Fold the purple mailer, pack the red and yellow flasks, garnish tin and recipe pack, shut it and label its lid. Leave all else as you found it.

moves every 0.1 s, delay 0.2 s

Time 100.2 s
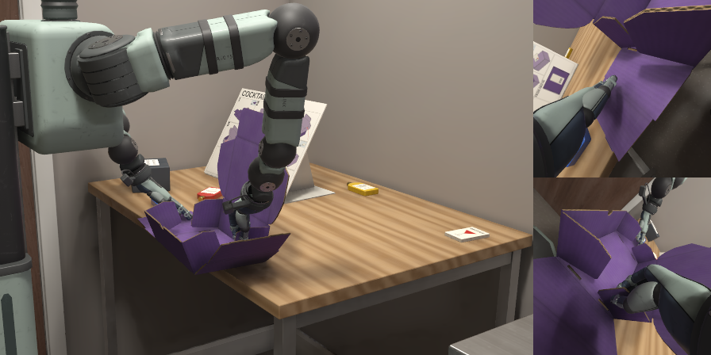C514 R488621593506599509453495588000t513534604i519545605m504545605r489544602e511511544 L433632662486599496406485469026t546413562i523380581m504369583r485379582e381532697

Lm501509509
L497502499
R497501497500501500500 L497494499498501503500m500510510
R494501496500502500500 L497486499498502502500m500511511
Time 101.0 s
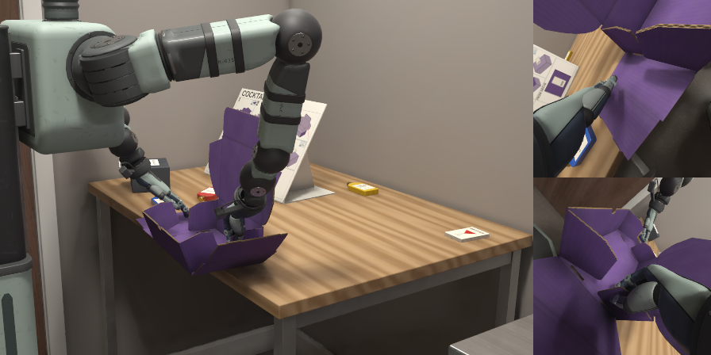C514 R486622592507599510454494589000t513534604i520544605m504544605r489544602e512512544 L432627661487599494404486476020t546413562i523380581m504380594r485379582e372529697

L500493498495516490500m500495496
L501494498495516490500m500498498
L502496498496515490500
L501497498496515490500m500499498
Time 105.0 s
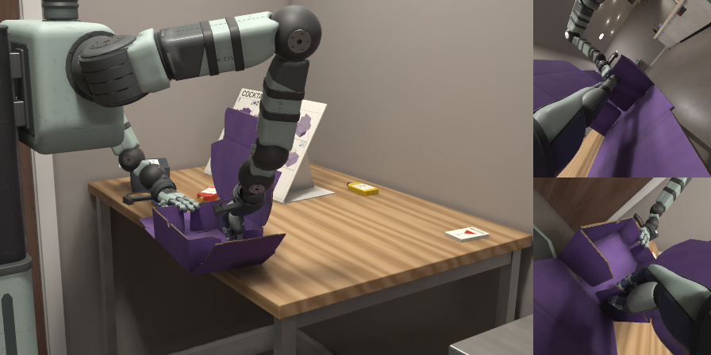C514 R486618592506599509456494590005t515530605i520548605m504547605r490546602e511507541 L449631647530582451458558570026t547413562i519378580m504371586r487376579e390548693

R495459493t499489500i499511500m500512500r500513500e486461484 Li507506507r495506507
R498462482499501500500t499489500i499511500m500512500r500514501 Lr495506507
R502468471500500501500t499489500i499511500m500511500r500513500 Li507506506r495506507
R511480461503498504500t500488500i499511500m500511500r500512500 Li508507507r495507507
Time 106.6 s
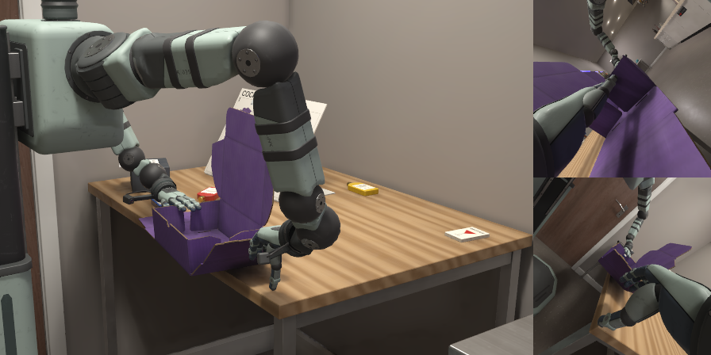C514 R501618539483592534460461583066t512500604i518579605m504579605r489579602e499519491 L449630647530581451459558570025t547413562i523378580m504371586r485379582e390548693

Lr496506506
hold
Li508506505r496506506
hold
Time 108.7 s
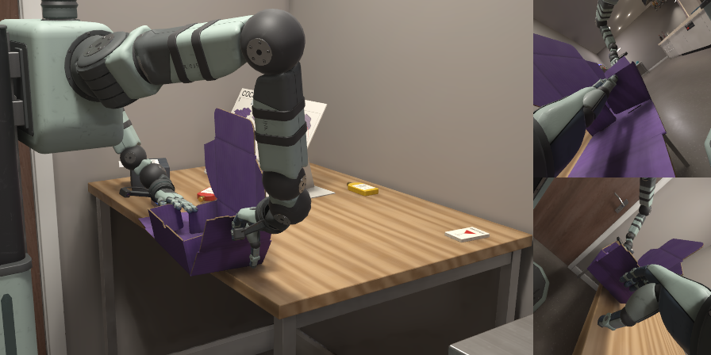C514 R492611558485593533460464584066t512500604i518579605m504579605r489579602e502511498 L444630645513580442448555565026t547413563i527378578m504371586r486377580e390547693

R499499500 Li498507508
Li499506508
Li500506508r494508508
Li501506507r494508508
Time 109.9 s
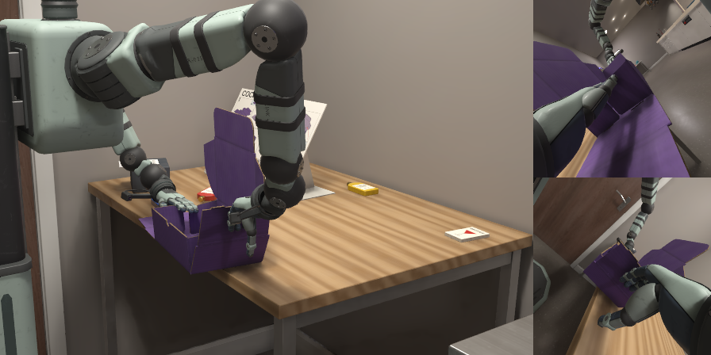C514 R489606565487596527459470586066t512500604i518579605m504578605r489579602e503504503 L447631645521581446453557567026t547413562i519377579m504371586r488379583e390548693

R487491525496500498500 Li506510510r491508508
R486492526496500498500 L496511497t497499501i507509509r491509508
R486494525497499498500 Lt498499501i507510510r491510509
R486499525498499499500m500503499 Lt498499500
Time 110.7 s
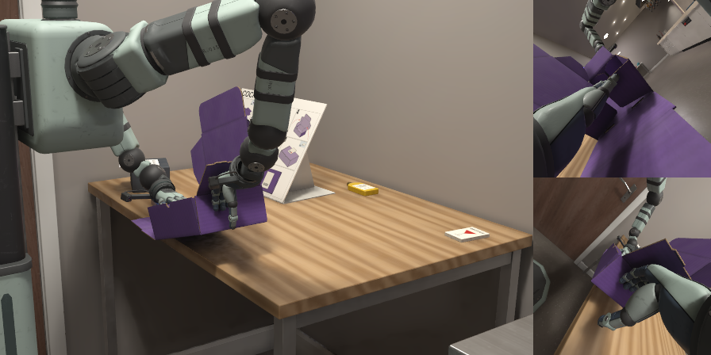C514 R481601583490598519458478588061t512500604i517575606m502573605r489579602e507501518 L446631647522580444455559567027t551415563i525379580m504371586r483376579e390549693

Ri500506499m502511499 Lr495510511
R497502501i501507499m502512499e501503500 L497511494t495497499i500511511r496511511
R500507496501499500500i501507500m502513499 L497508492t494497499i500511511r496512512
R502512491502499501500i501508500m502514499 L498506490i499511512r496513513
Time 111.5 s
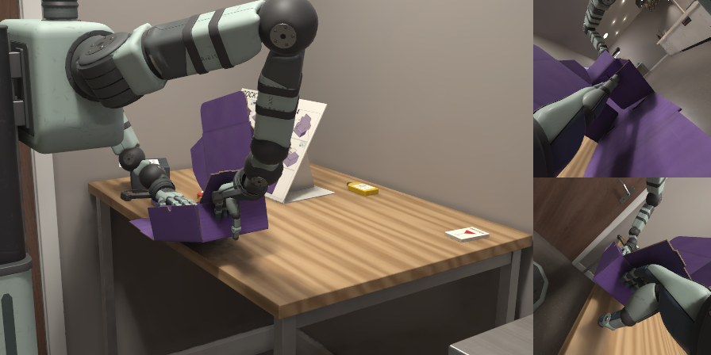C514 R483607578489597523459474587069t512500604i518581605m503582605r489579602e508507512 L446630644522581445454558567027t550415565i523380582m504371586r484379583e390547693

R506508485503499502500i500497500m502504499 L499508493t490495496
R506507484503499502500i500496500m501502499 L499509494t490495496r496509509
R507506483503499501500m501500500 L498511496t491495496i504509508r495510510
R508506483503500500500i500498500m500499500 L497512497t493496496r495511510
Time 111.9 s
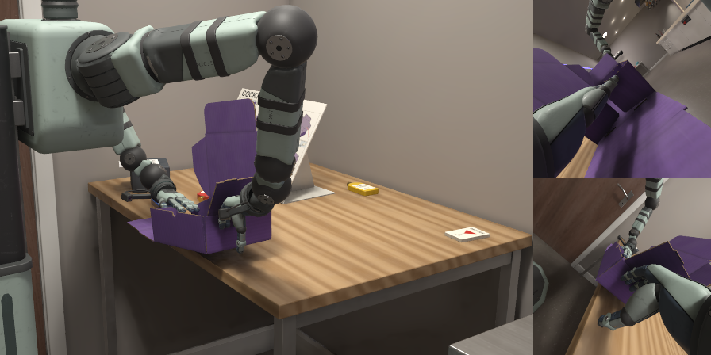C514 R486611572486595527459469586070t512500604i518580605m505585605r489579602e507511508 L447630643522581445454558567025t547414563i520382584m504371586r486379583e391547693

R508505484502500501500m499498500 Lt493496497i505508506r495512511
R508505483502500501500m499497500 Li506507505r494513511
R509504480 L495511500t494497499i506506505r493511509
R510503477501500500500m499498500 Li507506504r493509507
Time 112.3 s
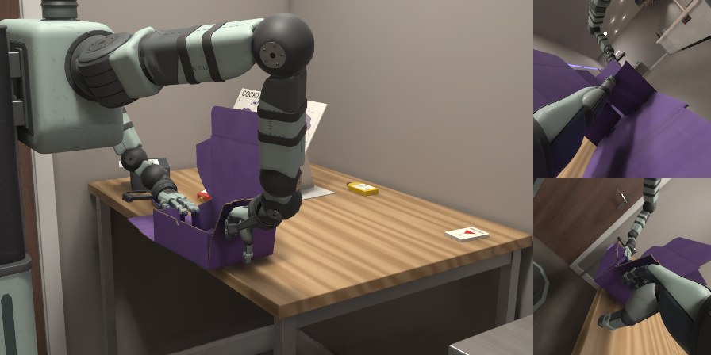C514 R490613564485594531459465585068t512500604i518579605m504582605r489579602e506513503 L448630642521581446454557567021t543411560i518383586m504371586r488381586e392548693

R510503477501500500500m499498500 Lt497499500i507505503r492507506
R510503477501500501500 Lt499500500i508504502r491506505
R511503478m500499500 Lt500500501i509503501r491505504
R511503478501500500500m500499500 Li509502500r490506505
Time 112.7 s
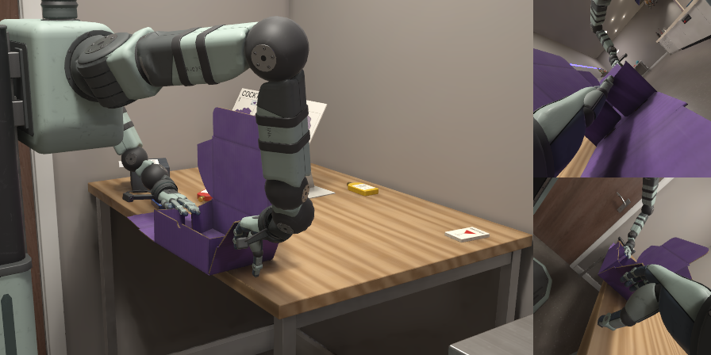C514 R494615553484593533460464584067t512500604i518579605m503580605r489579602e503514498 L448630642521581446453557568020t542410560i518383586m504371586r487381585e392548693

R510503478 Lt497500501i510502499r490505504
R508502481 Lt501501502i510502499r490505504
R504501490500500501500 Lt500502502i509502499
Lt501502502i506501499
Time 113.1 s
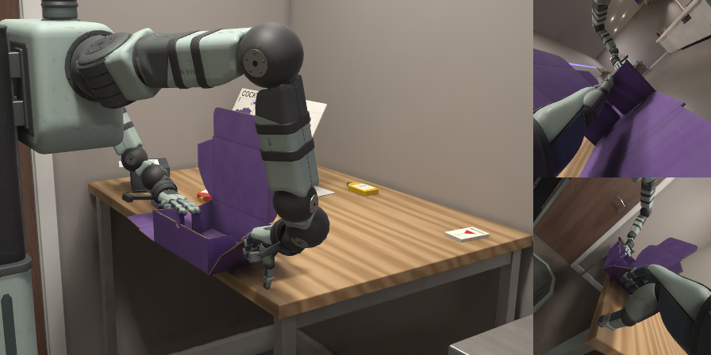C514 R499616544484593534460463583067t512500604i518579605m503579605r489579602e501516494 L447631642520582446453556568022t542410561i524381582m504371586r485378582e392548693

R499500501500500500500 Lt501502502i505499497
Lt499501502i504503503
Lt499500501
R500499501 L498506502501499503500t500500501
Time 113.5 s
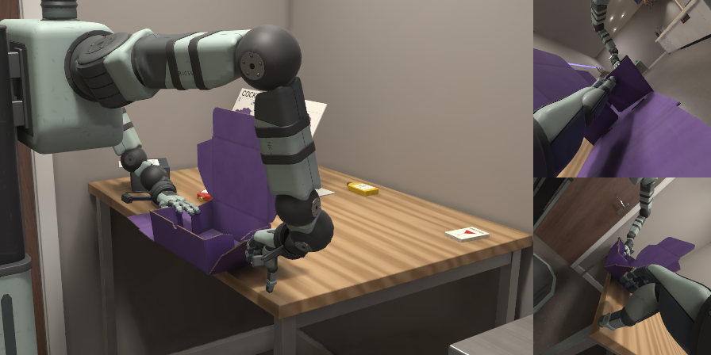C514 R499616543483593534460462583066t512500604i518579605m503579605r489579602e501517494 L447631642520582447453556568025t544412563i529379577m504371586r484377580e392548693

R511489506499497499500 Li498504506r493508508
R525475512498492499500 Li500504506
R532467516498489499500 Lt502501500i500504506r494508508
R531466518497490499500 Lt503501499i499504506
R516467526495493497500e501473518 Lt504501499i499505506r494509508
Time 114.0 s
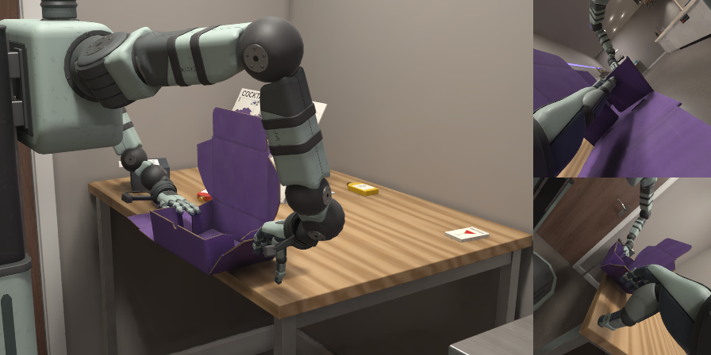C514 R507609546482593531453464580066t512500604i518579605m503579605r489579602e503510499 L447631642520582447453556568025t544412564i527378578m504371586r484377581e392548693

R496469535494497495500 Lt501500499i498506507r494509508
R485474541493499494500 Lt502500499i498504505r495508508
R484479545492500495500 Lr495508508
R485485548492500495500 Lt501500500i501504505
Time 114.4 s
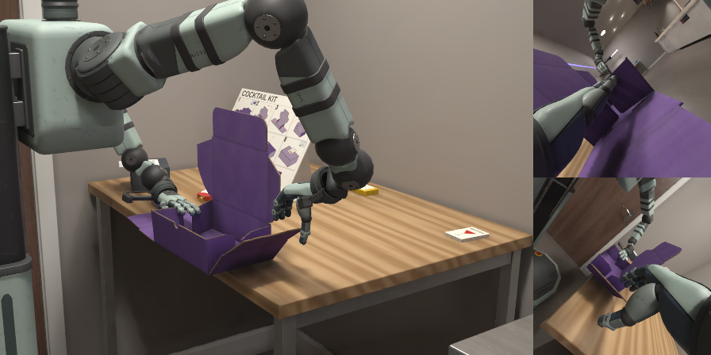C514 R511595558484596523444473579066t512500604i518579605m503579605r489579602e503496509 L448631642520582447453556568025t546413563i523379581m504371586r484379582e392548693

R487491549494500495500 Lt499500500i502505506r495508508
R496496539496500497500
R509498523 Li503505506
R516499515
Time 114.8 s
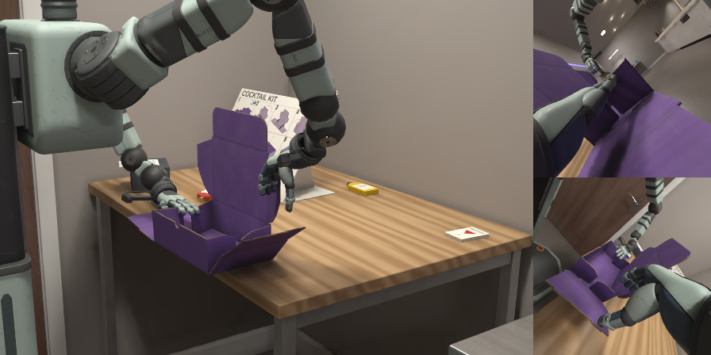C514 R506590579491599512443485581066t512500604i518579605m503579605r489579602e503489523 L447631642520582447453556568025t547413562i520379581m504371586r485378581e392548693

R518500513 Li504505505
R509500507 Li505504505
R495500497 Li505504504
R487500483501501500500 Lr494509509
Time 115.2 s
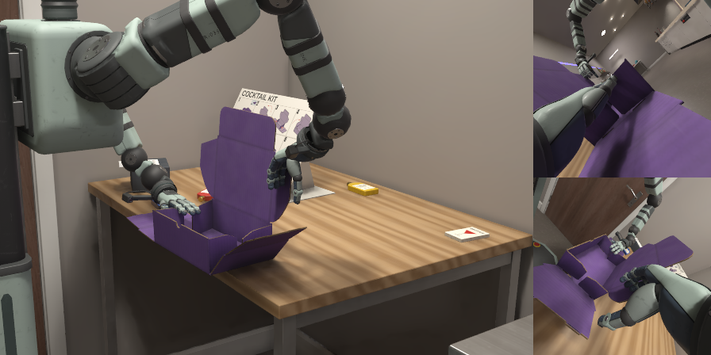C514 R512590585491599511443486581066t512500604i518579605m503579605r490580602e505492526 L448631642521582447453556568025t546413562i521380582m504371586r485378581e392548693

R485502470502501501500 L496508501
R492505460505500503500 Li504504504
R502507454506499505500 Lr494509508
R509513455507500505500 Li504504504r494508508
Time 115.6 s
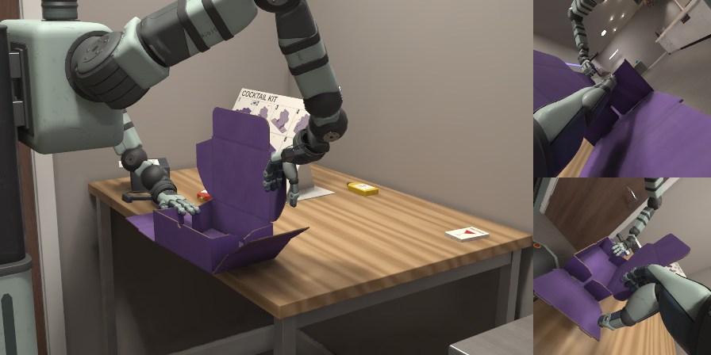C514 R507590576490599514443483581066t512500604i518579605m503579605r490579602e503491517 L447631642521582447453556568025t546413562i522380582m504371586r485378582e392548693

R511519458507500505500 Lr494509508
R513525462507500506500 Lr494508508
R514530466506500505500
R509538477505500504500
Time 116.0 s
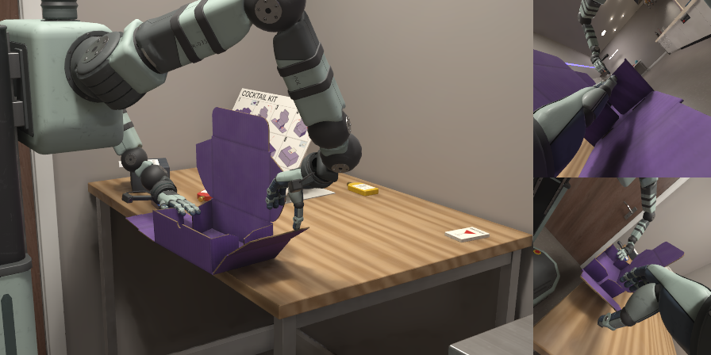C514 R511597557483595525445470578066t512500604i518579605m503579605r490579602e504503505 L448631642521582447453556568025t546413562i523380582m504371586r485379582e392548693

R502544493 Lr494509508
R498533502501500500500 Lr494508508
R498513503 Lr494509508
hold
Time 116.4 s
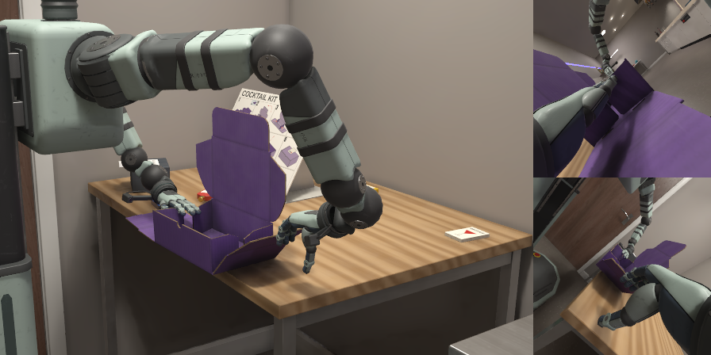C514 R514614549478593531447462576066t512500604i518579605m503579605r490579602e506522503 L448631642521582447453556568025t546413562i523380582m504371586r485378582e392548693

hold
hold
R498499513500498500500 L499507504505499498500
R496498525500496500500 L502506506509499493500i503503504
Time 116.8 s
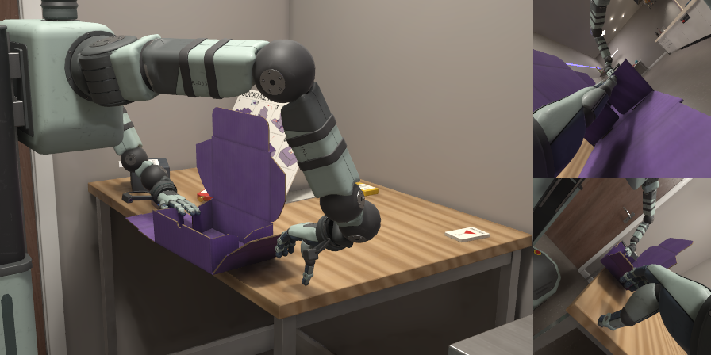C514 R514616549479593531447462576066t512500604i518579605m503579605r490579602e506522503 L448631642521582447453556568025t546413562i523380582m504371586r485379583e392548693

R491493526 L503505507510499491500
R486487521499499500500e502486506 L502504507510499492500r495506506
R485484519 L500505504507499496500i503503503r495506505
R485484517499500499500 Li503503503r496506506
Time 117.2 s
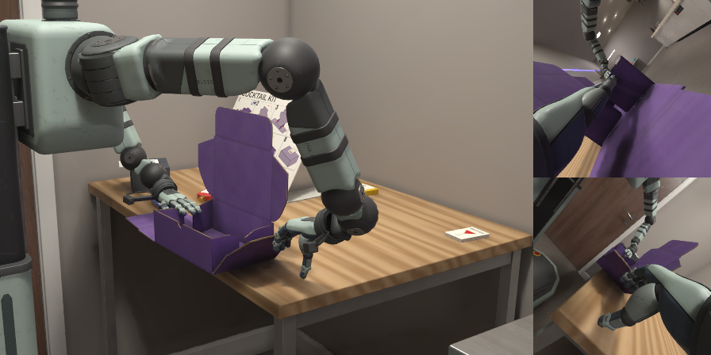C514 R512614558477593530444462574066t512500604i518579605m503579605r490579602e508519508 L450631644532584455460555574025t546413562i523379581m504371586r484380584e392546694

R491490510499500499500 Lr497505505
R497496503 Li503503504
hold
Li503503503r498505505
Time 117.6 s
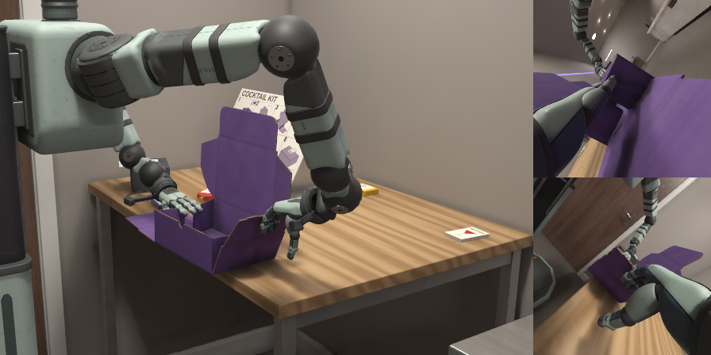C514 R507609564478593529443464574066t512500604i518579605m503579605r490579602e508513510 L451631645535584458462553575025t546413562i522380581m504371586r483379583e392545694

Li503504504
L496506501r499505505
Li504504504r499504504
R495496504499500499500 L497506502505500497500i504503503
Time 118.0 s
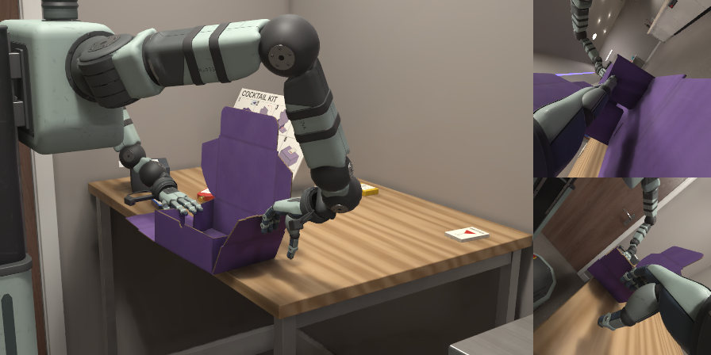C514 R508609564478593529443464574066t512500604i518579605m503579605r490579602e508513509 L451630645535584458462554575025t546413562i522379581m504371586r483380583e391545694

R490491510497501498500 L499504503509500491500i504504504r499503504e494499501
R490491510497501498500 L499504503509499491500i504503503r500503503
R494495505 L497505502i504504503
L496506501503500500500i504503502r501502502
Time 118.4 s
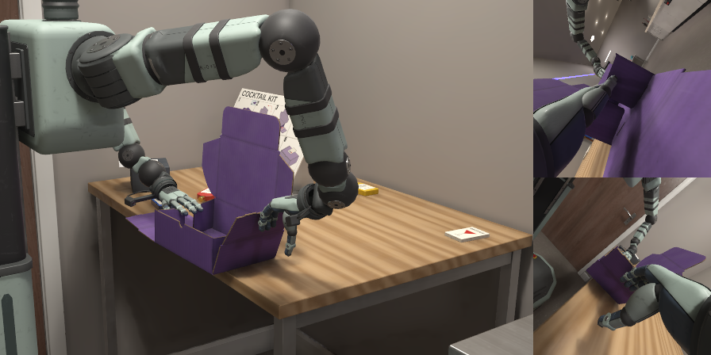C514 R505607567480594527443466575066t512500604i518579605m503579605r490579602e508509511 L452630645542583463466552578025t546413562i522380582m504371586r483381585e390545694

Li505503502r501500501
Li505503502r501500500
L496506500i505503501r501499498
Li505503501r501500499
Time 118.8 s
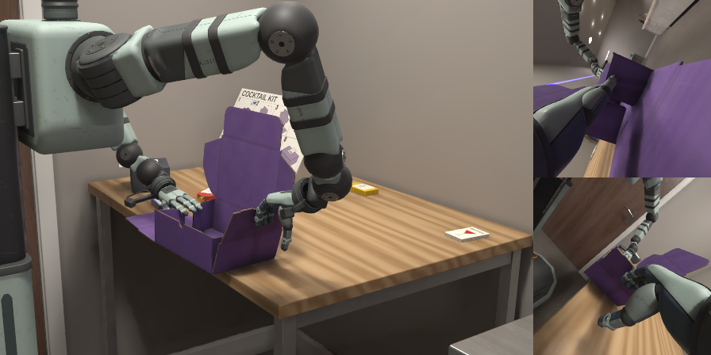C514 R505606567480594526443467576066t512500604i518579605m503579605r490579602e508509511 L452630646544583465467551579025t546413562i522380582m504371586r484380585e389545694

Li505502500
R496498503499500499500 Li506501499r500499498
R491494509497500498500 Li506502499
R487492514496500497500 Li506501499r499499497
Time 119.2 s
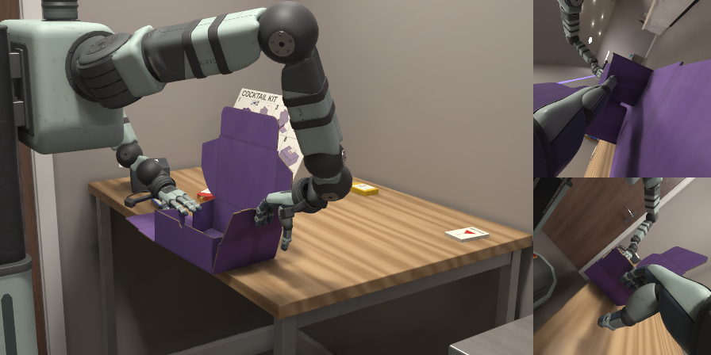C514 R505606567480595526443467576066t512500604i518579605m503579605r490579602e508508512 L452630646544583465467551579025t546413562i522379581m504371586r486380585e389545694

R486492516497500497500 Li505500497r499500498
R487492516497500497500 Li503501499r498500498
R488492516497500497500 Lr498500498
R490495512497500498500 Li502502503r498500498
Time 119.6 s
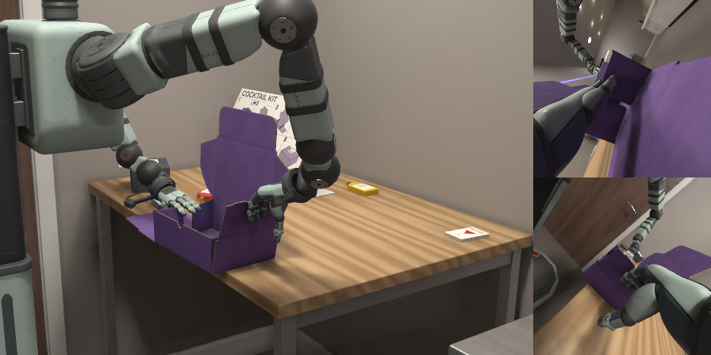C514 R500603573484596521442473577066t512500604i518579605m503579605r490579602e507502517 L452630646544583465467551579026t546413562i525378577m504371586r486379583e389545694

R495497505 Li501502503r498501498
Li501502504r498500497
Rm501500501 Li501503504r499501498
R499500499 Li500502504r500499497
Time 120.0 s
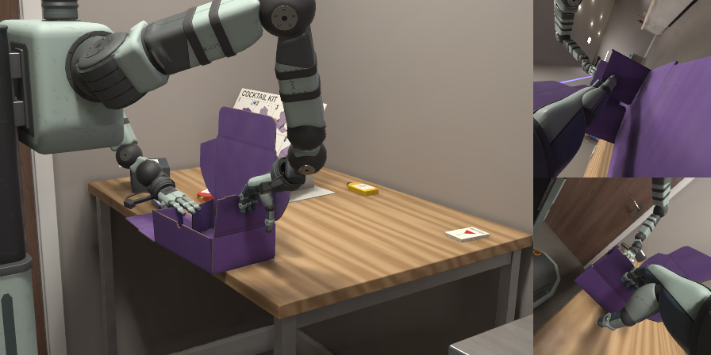C514 R497601577486597518442477578066t512500604i518579605m503578605r490579602e507499519 L452631646544583466467551579026t546413562i524378578m504371586r484379582e390545694

Lr500500499
Li500502503r501500499
Rm499500499 Li501501502r501500501
R499500499 Li501502503r501500502
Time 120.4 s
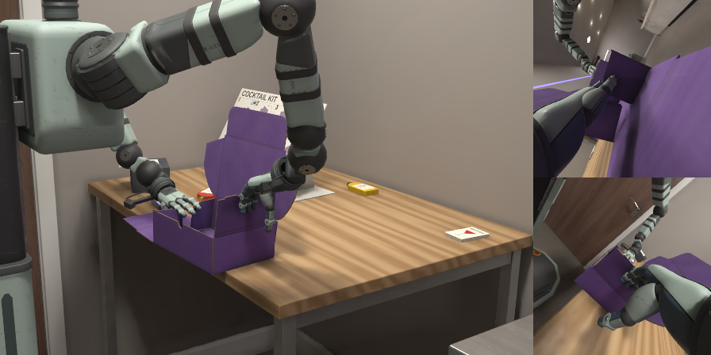C514 R497601577486597518442477578066t512500604i518579605m504578606r490579602e507499519 L452631646544583466467551580026t546413562i523379580m504371586r484378579e390545694

Rm499501499 Lr501500503
Li501504505
R499500500 Li501504505
Rm500501500
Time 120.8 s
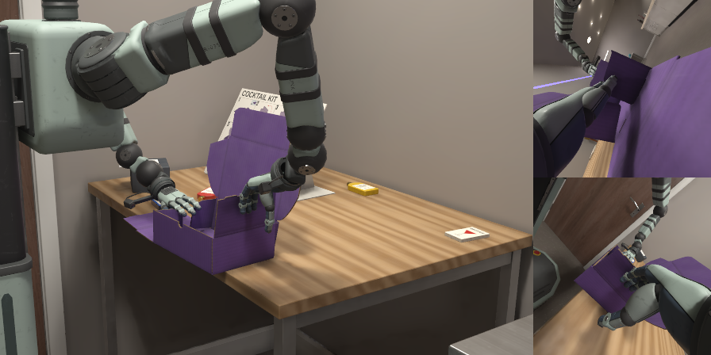C514 R497602577486597518442477578066t512500604i518579605m503578605r490579602e507500519 L452631646544583465467551579026t546413562i523378580m504371586r485377579e390545694

R499500502 L497504499500500502500r500502503
R496499506 L495505498497500506500i501504504r500502503
R493498510499500499500 L494506497494500510500r500503504
R492498511 L493507496493500512500r500504505
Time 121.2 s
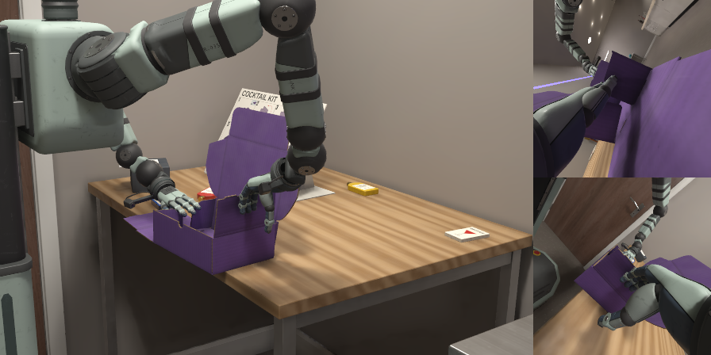C514 R496602578486597518442477578066t512500604i518579605m503579605r490579602e507500520 L451631645541583463465552578025t546413562i522379581m504371586r486376579e390545694

R492499511499500499500 L493507497493500512500i502502502r499505507
R492500511m501501500 L493508497493500512500r497506507
R492502511 L493508498494499511500i503502502r497507509
R491502511e503506505 L495507500498499508500r497508510
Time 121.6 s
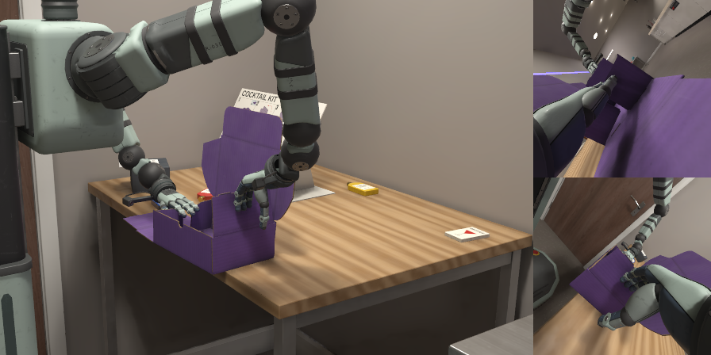C514 R493601582487598517441479578066t512500604i518579605m503578605r490579602e508499524 L449631643529584454459555573024t546413562i521381583m504371586r489374577e391547693

R492502509e502505504 Lr493509510
R496501505 Li504502502r495509511
R498500502 Lr490509510
Ri500502500 Lr489508509
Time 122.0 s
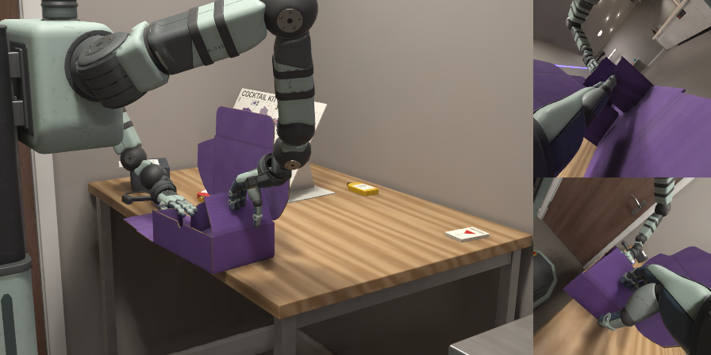C514 R490602586487598517442479578065t512500604i518577605m504578605r490579602e509500526 L448632642524583450456555571025t546413562i521380582m504371586r492376579e392547693

Rm499502501 Lr488509509
Lr489509509
Ri500503500 Li504502503r491510510
R495504508499499499500m499503500 Lr490510510
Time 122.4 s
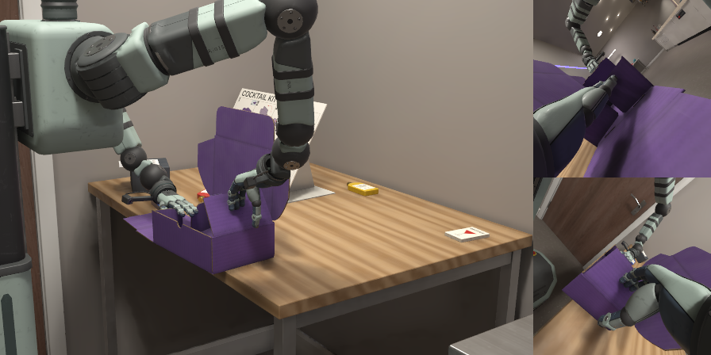C514 R490602586487598517442479578065t512500604i517577605m504578605r490579602e509500526 L448631642524583450456555571025t546413562i522379581m504371586r489377580e392547693

R490509518498498498500i500503500 Li504504504
R488515521496498497500 Li503505506r489510509
R489521518494498496500 Lr489510509
R493525511493499495500m500503500 L497508503i503504505
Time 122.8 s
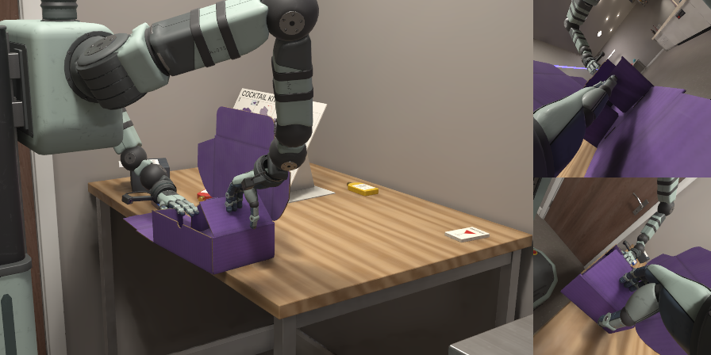C514 R488605590489598515440481578066t512500604i517579605m503578606r490579602e510502533 L448631642524583450456555571025t546413562i523379580m504371586r487378581e392547693

R498527503493500494500i500499500 Lr489510509
R500520500495500495500
R500509499m501500500 Lr489510509
Ri500499500
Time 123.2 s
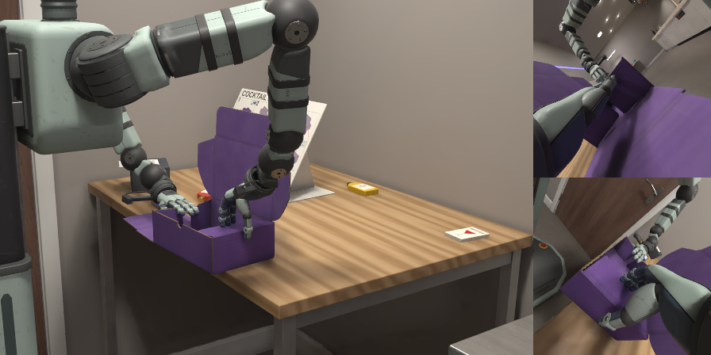C514 R486616594496600505438493578068t512500604i518580605m503581605r490579602e511507544 L448631642524583450456555571026t546413562i522378580m504371586r486378581e392547693

hold
Rt500501500m500500499
R499501504t500504500i500496500m500496500r500496500 Li504505506r489511510
R497501510t500505500i500494500m500495500r500495500
R497503509t500505500i500494500m500494500r500495500 Li505505506
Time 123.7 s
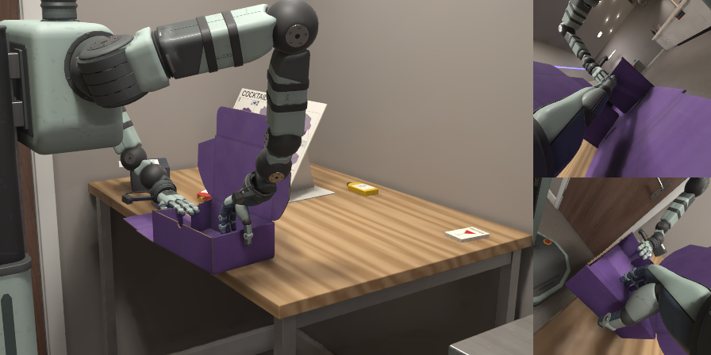C514 R486616594497600505438494578068t512500604i517579605m503581605r490579602e511508545 L448631642524583450456555571026t546413562i522378580m504371586r485378581e392547693

R499506503t500505500i500494500m500495500r500495500 Li505506507
R501508499t500505500i500494500m500495500r500495500 Li505507507
R503509498t500505500i500498500m500498500r500495500 Lr490510509
R503509498t500504500i500500501m500501500r500495500
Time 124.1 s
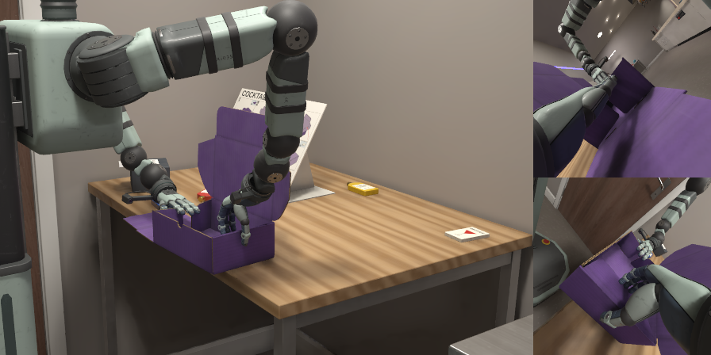C514 R485618596496600505438494578055t513506604i518572605m503575605r490572602e511510547 L448631642524583450457556571026t546413562i522378580m504371586r485378582e392547693

R502508498t500504500r500495500 Li505505504r490511510
R502508497t500504500r499500500
R502508497t500504500i500502499r500501500 Li504505504
R502507497t500504500i500502499 Lr491513511
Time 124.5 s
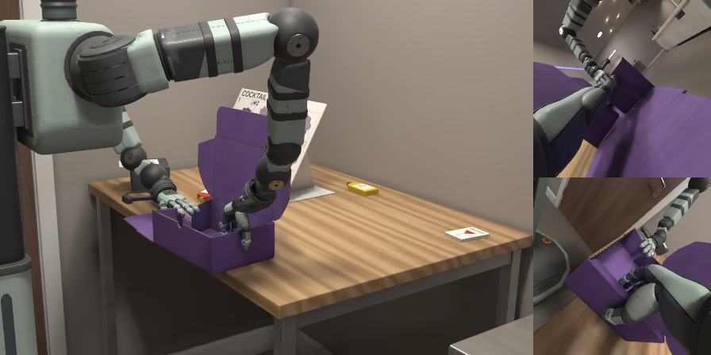C514 R486621595496600505438494578049t513511604i518572606m503575605r490568602e511512547 L448631642524583450457555571024t546413562i523382583m504371586r485377580e392547693

R502506498t500504500
R502506498i500501500 L495501504500498504500
R503505497t500503500 L492489506t500499500i504503503
R502502497t500503500r500499500 L481480512i503501502r493511508
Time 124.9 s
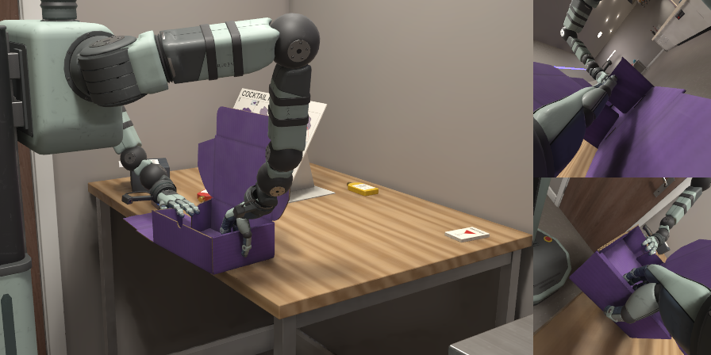C514 R487624594497600505438494578046t513516604i518574605m503575605r489570602e512515547 L448631642524583450457555571023t546413562i523383584m504371586r485379583e391546694

R501498497t500503500r500499500 L467474517i499498499r495507505
R501496496t500503500 L471479513i497496496r505493495
R501496495t499500500 L487491504i497495495r508489492
R502497496t501510497i500492500m500496500 Li498496496r509491493
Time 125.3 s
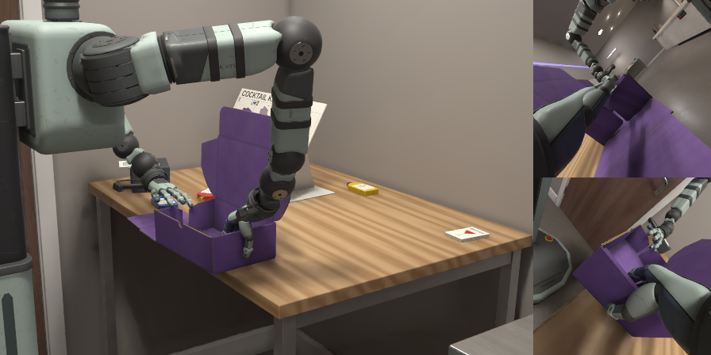C514 R488624594497600504438495578043t513519605i518575605m503575605r490570602e512514546 L438622649523584451454554570022t547412562i525384586m504371586r475390591e380536697

R503498497t502527490i499482499m500491499r500496500 Lr505495495
Rt505539481i499474496m500487498r500493500
R500498498i499476495m500489498r500493499
Rt504525487i500472492m500488498r500493499
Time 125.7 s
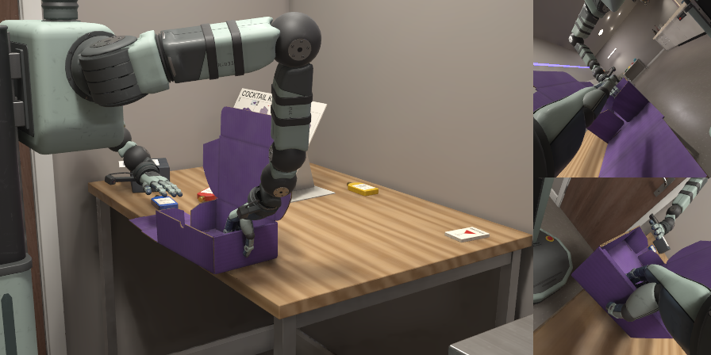C514 R489624592497600504438495578024t513531601i517567605m503569604r489568602e512513545 L437621649522584450454554570024t547412562i523379581m504371586r485379583e380536697

Rt503525487m500488498
Rt503526485m500488497
Rt503527484i498475491m500490497r500495500 L500500499
Rt503523487i498479492m500492498r500495500
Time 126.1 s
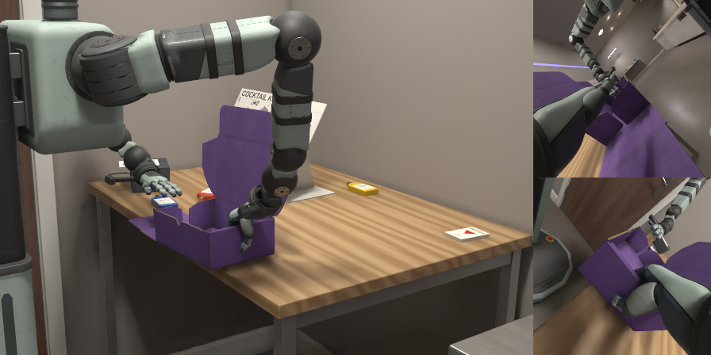C514 R489623592497600504438494578011t514537600i519560605m503561604r489561601e512513544 L436621649522584450454554570024t546412562i523379581m504371586r485378582e380535697

Rt503521488i499479492m501493498
Ri501478492m501492498r500495499
R499498500t504523486i501477491m501491497
R499497500
